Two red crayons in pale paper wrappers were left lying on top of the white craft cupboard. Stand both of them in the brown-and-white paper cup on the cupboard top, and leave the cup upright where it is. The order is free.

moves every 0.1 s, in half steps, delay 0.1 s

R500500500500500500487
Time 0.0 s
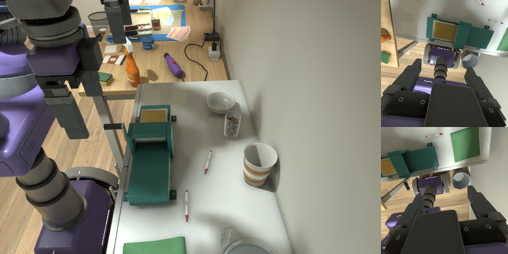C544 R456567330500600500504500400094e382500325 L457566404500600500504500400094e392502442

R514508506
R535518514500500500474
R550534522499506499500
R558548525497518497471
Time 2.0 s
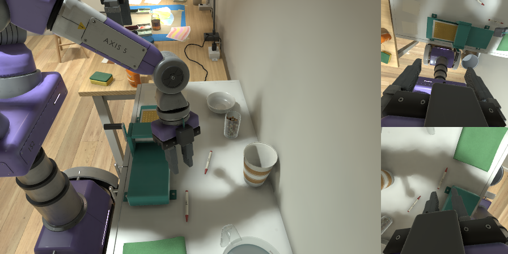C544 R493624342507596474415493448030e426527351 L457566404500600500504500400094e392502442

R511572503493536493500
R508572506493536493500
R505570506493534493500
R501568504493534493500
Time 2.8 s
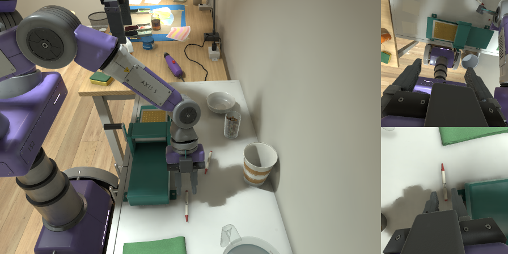C544 R495652343501593463400499495030e435549364 L457566404500600500504500400094e392502442

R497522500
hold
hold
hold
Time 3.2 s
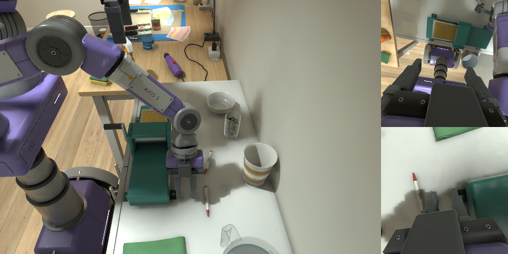C544 R494656343500593462400500499030e437554365 L457566404500600500504500400094e392502442

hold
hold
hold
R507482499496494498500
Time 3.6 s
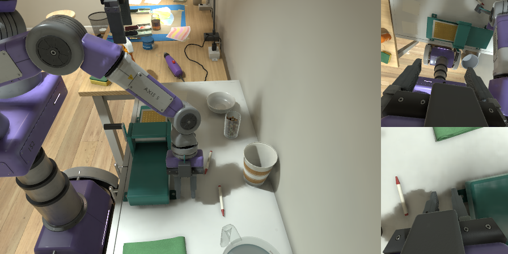C544 R494656343500593463400500499030e437553365 L457566404500600500504500400094e392502442

R516466499492488497500
R535458503486482497500
R552464506480478496500
R566478510477474496500
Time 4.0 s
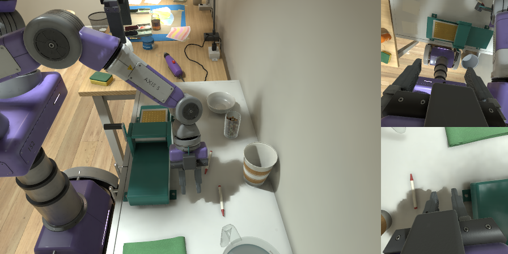C544 R499649344506590456401501489030e436552367 L457566404500600500504500400094e392502442

R573492514479474495500
R567512514480474496500
R558530512480474496500
R535540508485480495500
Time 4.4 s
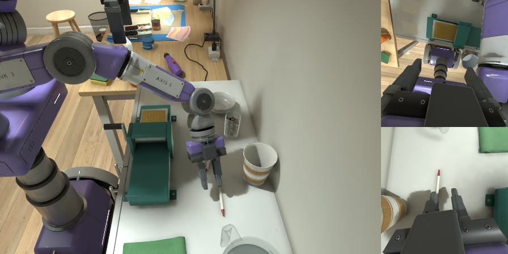C544 R514649346518582445405500470030e437564372 L457566404500600500504500400094e392502442

R515540505492488497500
R504528502496494498500
R501518499
R500508500
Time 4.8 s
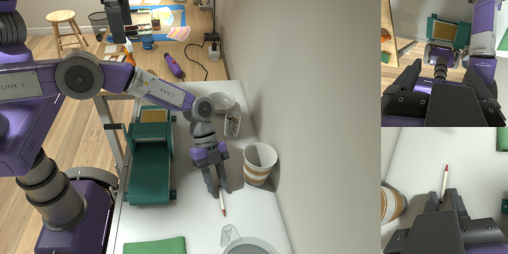C544 R517656347524578442407500462030e437575373 L457566404500600500504500400094e392502442

hold
hold
hold
hold
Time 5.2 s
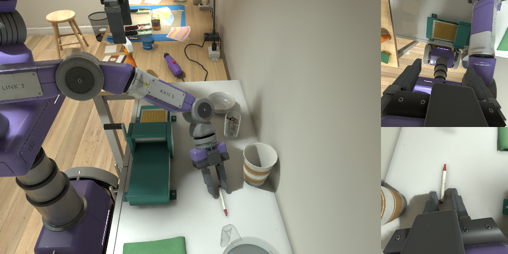C544 R517656347524578442407500462030e437576373 L457566404500600500504500400094e392502442

R508500500
R514500501
R513500499
R504502499
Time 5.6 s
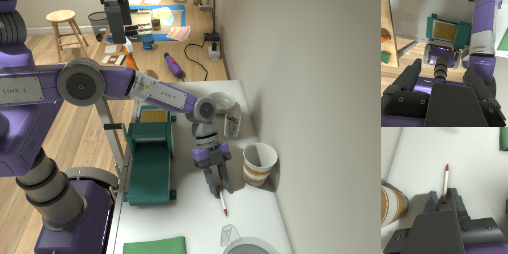C544 R519656347523578442407500463029e438579372 L457566404500600500504500400094e392502442

R501504499
R501504499500500500470
hold
hold
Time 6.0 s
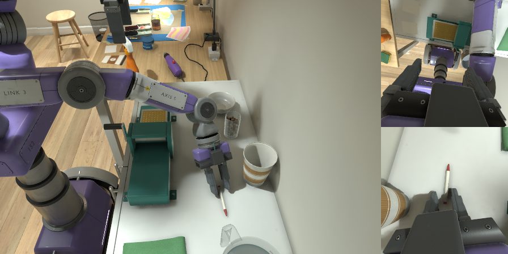C544 R519656347524578442407500462029e438581371 L457566404500600500504500400094e392502442

hold
hold
hold
R500502497
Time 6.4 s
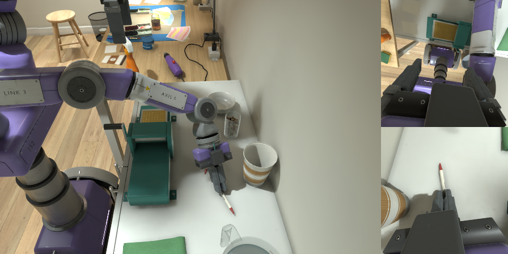C544 R519656347524578442407500462006e438580371 L457566404500600500504500400094e392502442

R497492500504504499500
R496480501509508495500
R494470505516514491500
R490470510523520490500
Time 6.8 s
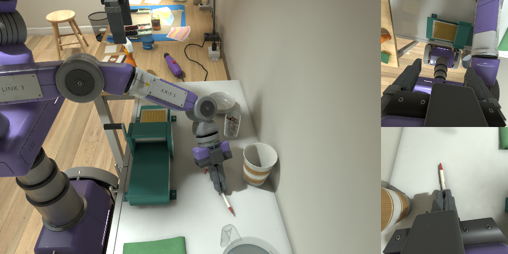C544 R518653348523581446405506468006e438573371 L457566404500600500504500400094e392502442

R492470512526524490500
R495468513526524490500
R501462513526524487500
R504458516526524487500
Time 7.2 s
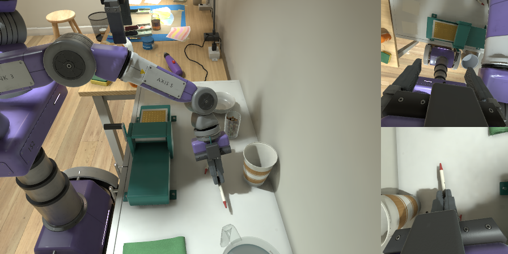C544 R517647350522587456403517485006e438564370 L457566404500600500504500400094e392502442

R508456517527524488500
R512456516527524488500
R515452516527524488500
R516450518525524488500
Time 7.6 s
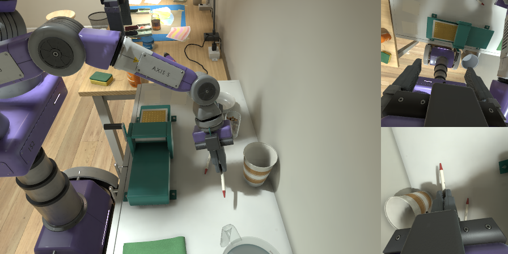C544 R519638354524592470404527507006e437555366 L457566404500600500504500400094e392502442

R520448519525522488500
R523450519526522487500
R525448515526524487500
R526448517527524488500
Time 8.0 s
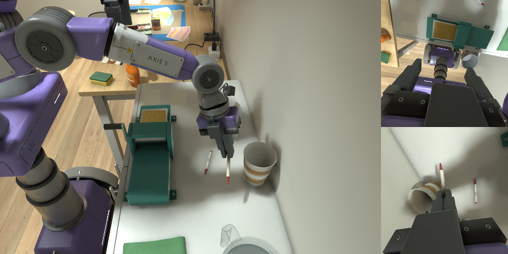C544 R524627358529594483410532528006e436549362 L457566404500600500504500400094e392502442

R528450518527522488500
R531450515526522487500
R531452515526524487500
R531456512526524487500
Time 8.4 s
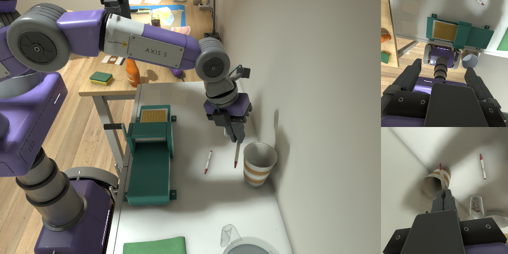C544 R530616361535593497419532550006e436547358 L457566404500600500504500400094e392502442

R531460510526524487500
R532462508526524487500
R534466507527522488500
R532472505527522488500
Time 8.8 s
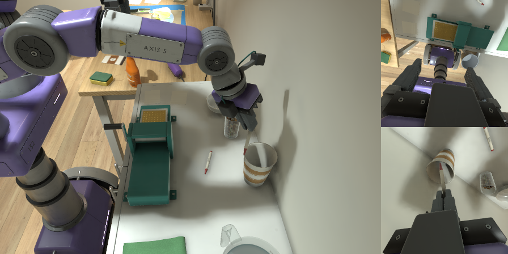C544 R536607363544589507433528569006e436547355 L457566404500600500504500400094e392502442

R531480501526524487500
R530484500526524487500
R527492497525524488500
R527498494526524487500
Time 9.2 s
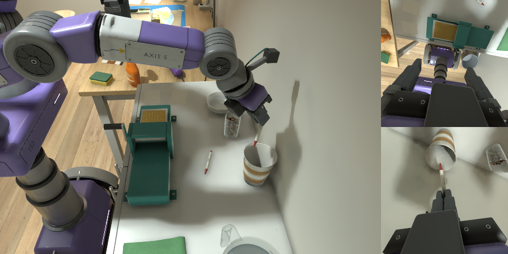C544 R543603363554583516448518584006e436548352 L457566404500600500504500400094e392502442

R524508491526524487500
R522514488525522488500
R517520489522520488500
R512520489519516491500
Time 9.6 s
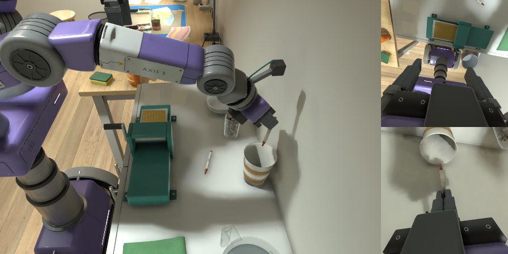C544 R548605362564574520465505593006e436548349 L457566404500600500504500400094e392502442

R505512493
R501502499503502497500
R500500500
hold
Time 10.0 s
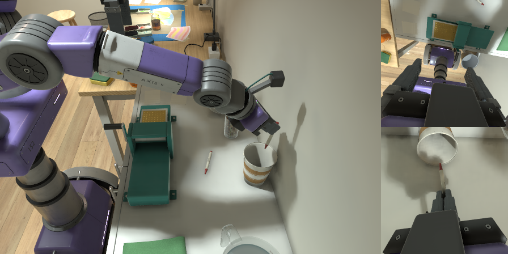C544 R549607360568570521470500595006e436548347 L457566404500600500504500400094e392502442

R501504499
R500530500
R500558500
R500588500
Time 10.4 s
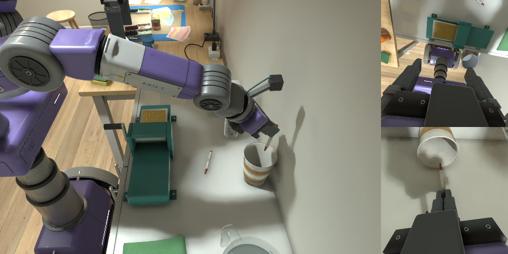C544 R549611360568571521470500595006e437549347 L457566404500600500504500400094e392502442

R501600501
R500596500
R500578500
R499552499
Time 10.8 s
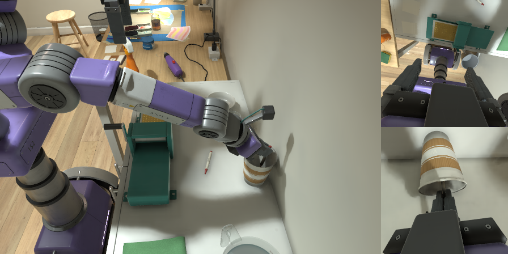C544 R549631360568571521470500595006e439560346 L457566404500600500504500400094e392502442

R500530500500500500514
R500512500500500500508
hold
hold
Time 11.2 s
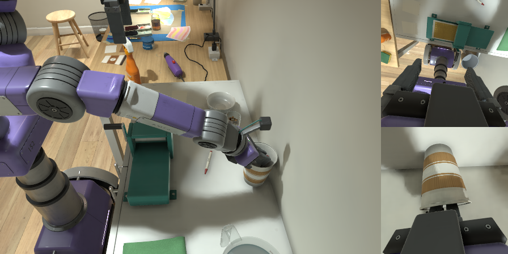C544 R549637360568571521470500595019e440566346 L457566404500600500504500400094e392502442

R500500500
hold
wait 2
R500484500
R500464500
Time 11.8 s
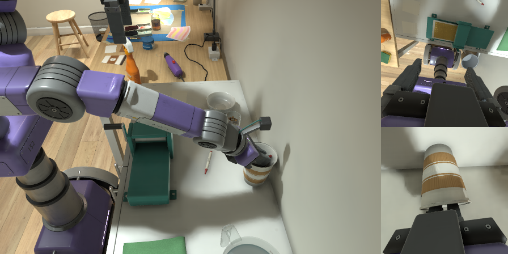C544 R549637360568571521470500595014e440566345 L457566404500600500504500400094e392502442

R499434501499496501500
R494420505497490503516e490450490
R485428511497478503500e491456478
R474454513497468506500e488470473
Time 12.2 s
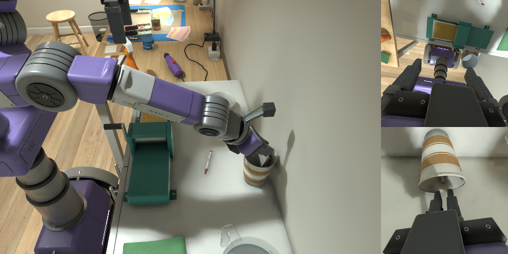C544 R548624361567571523467501594014e439558345 L457566404500600500504500400094e392502442

R463474516495464507500
R454486518494464505500
R444498519494464505500
R437512517494464505500
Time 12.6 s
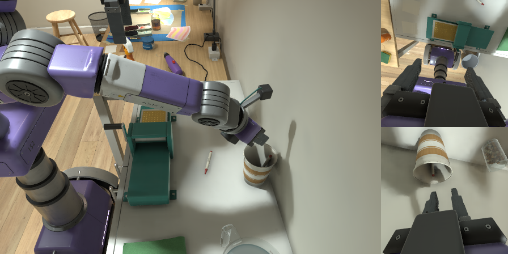C544 R541617364557575535445502583030e437551339 L457566404500600500504500400094e392502442

R436526516495462507500
R434538514495462507500
R434550512494464505500
R436560510494464505500
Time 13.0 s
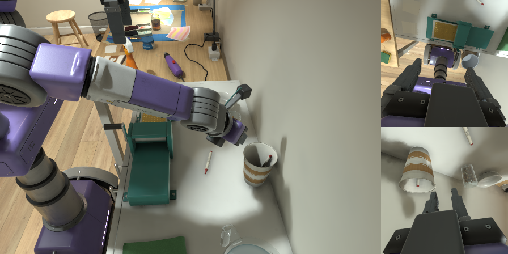C544 R527622368542578546424503565030e434547333 L457566404500600500504500400094e392502442

R442574508495464507500
R447584505495464507500
R457592501494466505500
R469594499494468505500
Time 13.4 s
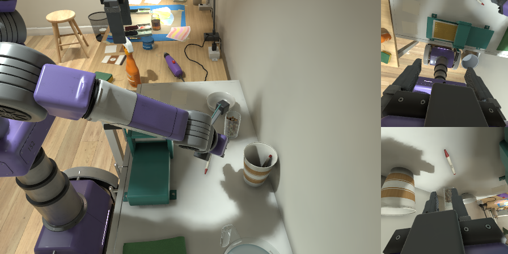C544 R515637370526582551410502543030e435553329 L457566404500600500504500400094e392502442

R482580498497476506500
R490560495497484503500
R497538497
R499522499
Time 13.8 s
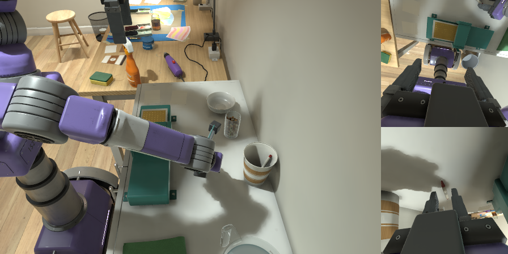C544 R510654369514584553403500525030e438567330 L457566404500600500504500400094e392502442

R500508500
hold
hold
R500504500500500500470
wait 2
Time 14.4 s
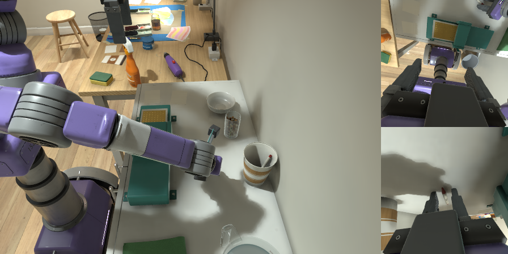C544 R510657369513584553403500524030e438569331 L457566404500600500504500400094e392502442

hold
hold
hold
R501494501
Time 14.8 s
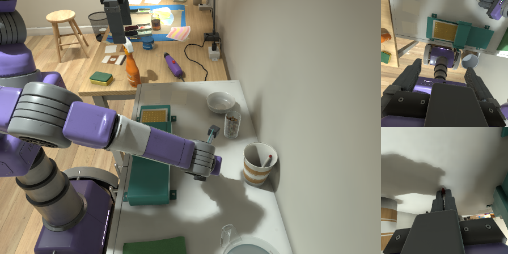C544 R510657369513584553403500524007e438569330 L457566404500600500504500400094e392502442

R501478501499498499500
R503454500495492494500
R506432497488484490500
R507424496482478487500
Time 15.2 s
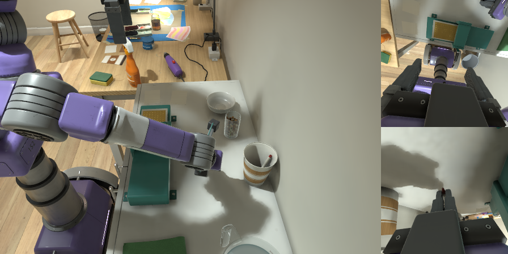C544 R510650369514585551402504521007e438565330 L457566404500600500504500400094e392502442

R510428496481474485500
R513436493479474484500
R516442494481474482500e493464510
R517448495481474482500
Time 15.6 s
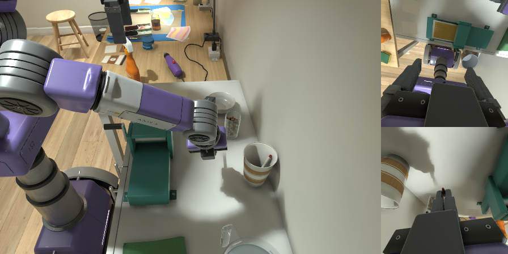C544 R513635368516590541401517501007e436553334 L457566404500600500504500400094e392502442

R520452492479474484500
R521456494478472482500
R523460492479472484500
R524462494481474482500
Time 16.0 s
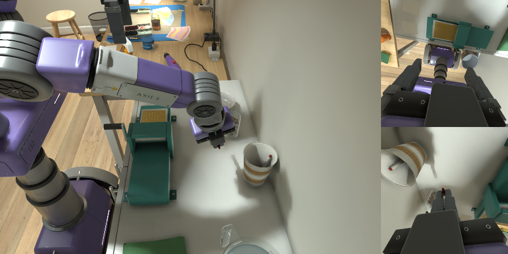C544 R517625366520593531407528477007e435547337 L457566404500600500504500400094e392502442

R527466491481474482500
R529470493480474481500
R529474493478474482500
R530476494478474482500
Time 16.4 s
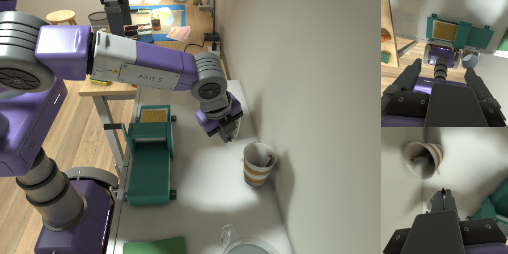C544 R523618364528594521417535455007e435545340 L457566404500600500504500400094e392502442

R530480494479474484500
R531482493481474482500
R531482493481474482500
R531486493480474481500
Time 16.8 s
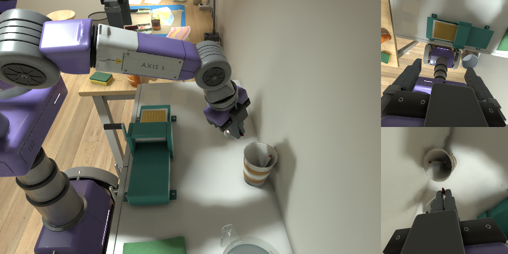C544 R529614363536592513433536435007e435545343 L457566404500600500504500400094e392502442

R531488493478474482500
R531490493479474484500
R533490494481474482500
R533492494481472482500
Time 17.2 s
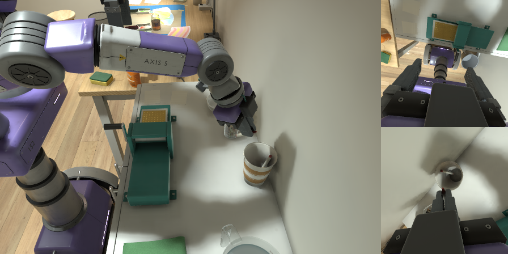C544 R536611361546589508452532419007e436547345 L457566404500600500504500400094e392502442

R531494496481472482500
R530496494480474481500
R530494494480474481500
R528496495479474484500
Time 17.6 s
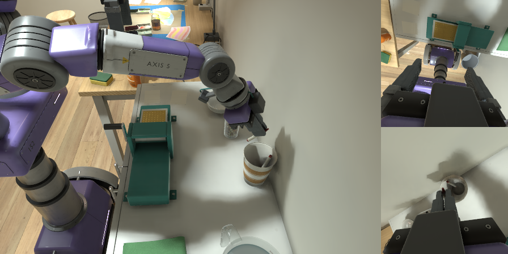C544 R543610360556583505473524407007e437549346 L457566404500600500504500400094e392502442

R526498495479474484500
R524498497482476484500
R520496498485480484500
R513498499489486488500
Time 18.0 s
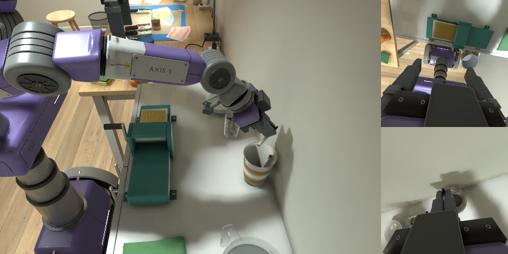C544 R548609359565576505493512401007e437551345 L457566404500600500504500400094e392502442

hold
hold
hold
R501526501500498497500
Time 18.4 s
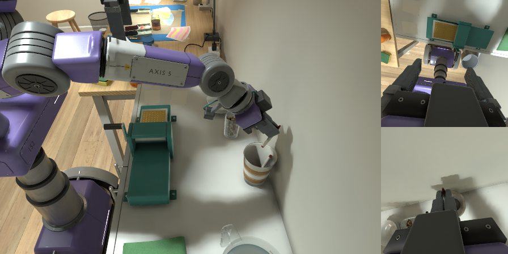C544 R549609359567574505498509400007e437550345 L457566404500600500504500400094e392502442

R501554501499498493500
R501584501499500493500
R501594501500500494500
R500592503
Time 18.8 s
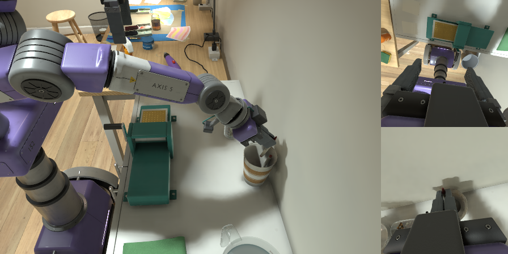C544 R549622360570571506499509400007e438554345 L457566404500600500504500400094e392502442

R500572500
R500548500
R499530499500502500514
R499512499500502500507
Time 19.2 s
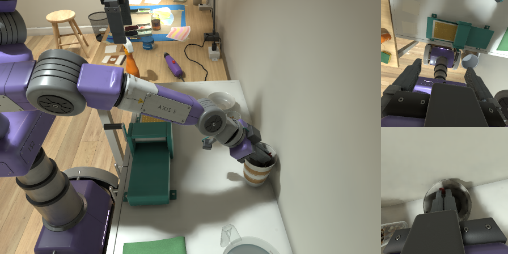C544 R549636360571571506499509400007e440563347 L457566404500600500504500400094e392502442

hold
hold
R500500500
hold
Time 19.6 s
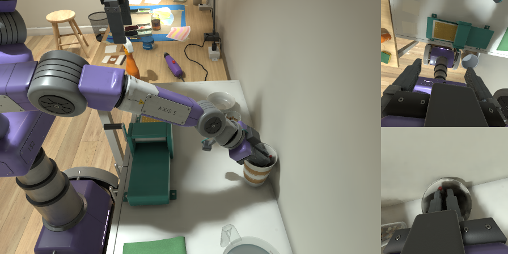C544 R549637360571570505499509400014e440564347 L457566404500600500504500400094e392502442

hold
hold
R500484500
R500464500500500500540
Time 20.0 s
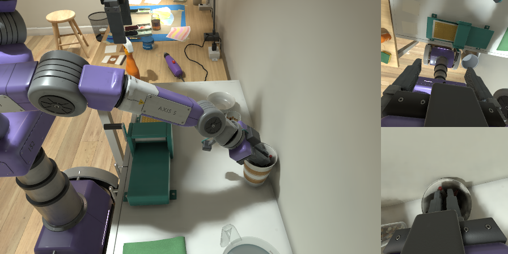C544 R549636360571571505499509400014e440564347 L457566404500600500504500400094e392502442

R500434500500498500540
R496414501500498500540
R484400501500500500540
R470402500500500500540
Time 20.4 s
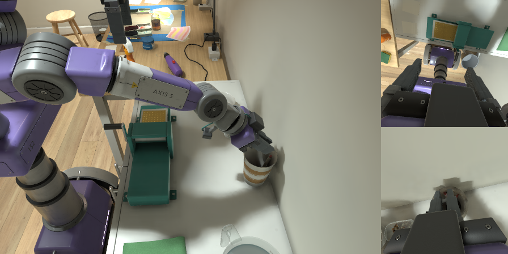C544 R549621360571570506500509400021e438555346 L457566404500600500504500400094e392502442

R459408497500500500540e462408483
R451418497501500501540e457412483
R448436497501500501540e457422488
R452458498e462438494
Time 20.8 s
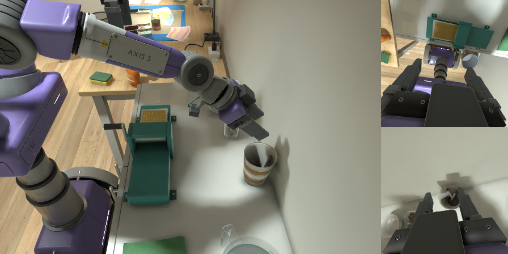C544 R539602359571570506499509400055e431536343 L457566404500600500504500400094e392502442

R472482499e477466496
R490494498e493490498
hold
hold
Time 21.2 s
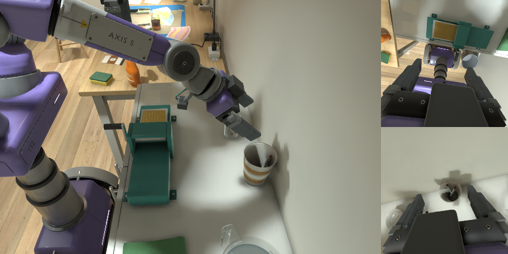C544 R534598359571570506499509400094e425527342 L457566404500600500504500400094e392502442

hold
hold
hold
hold
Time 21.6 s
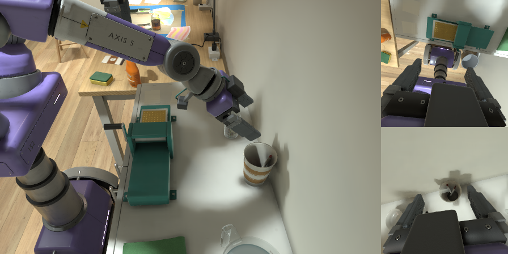C544 R534598359571570506499509400094e425527342 L457566404500600500504500400094e392502442

hold
hold
hold
hold
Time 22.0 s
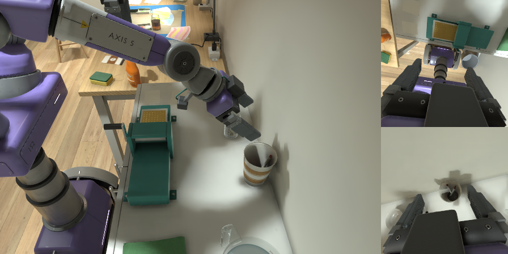C544 R534598359571570506499509400094e425527342 L457566404500600500504500400094e392502442

hold
hold
hold
hold
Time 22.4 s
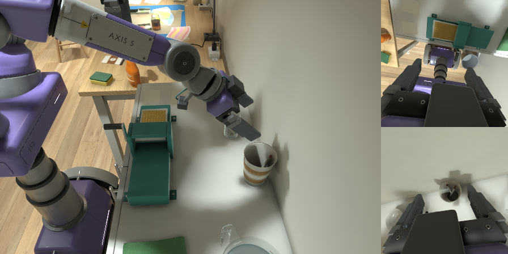C544 R534599359571570506499509400094e425527342 L457566404500600500504500400094e392502442

done
